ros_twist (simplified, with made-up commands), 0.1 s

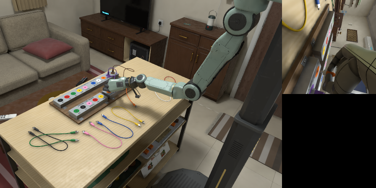R 735 105 80, 84 -20 -50, 28 95 9, 0, tips 22 41 129, 25 66 131, 8 54 76, -14 52 67. Base. Camera -179 964 931, 49 -65 -58, -76 -64 9

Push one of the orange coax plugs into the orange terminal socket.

twist: {linear: {x: 0.005, y: -0.001, z: -0.018}, angular: {x: 0.00, y: 0.00, z: 0.00}}
gripper: {position: 0.000}
thumb: {thumb_x: 0.000, thumb_y: 0.000, thumb_z: 0.000}
index: {index_x: 0.000, index_y: 0.000, index_z: 0.000}
middle: {middle_x: 0.000, middle_y: 0.000, middle_z: 0.000}
ring: {ring_x: 0.000, ring_y: 0.000, ring_z: 0.000}
cmd_vel: {linear: {x: 0.000, y: 0.000}, angular: {z: 0.00}}
